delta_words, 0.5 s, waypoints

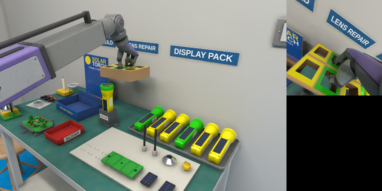R -84 241 942, -14 99 2, 63 8 77, 24, tips 15 27 122, 24 66 123, 6 67 123, -8 28 65, -17 31 57. Base. Camera 490, 1 37 93, 100 -2 0

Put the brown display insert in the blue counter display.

R left 106 up 25 near 19 tipnear 2 tipright 1 close 15t503513496i499492498m500494498r500500499l501500502 B500500500
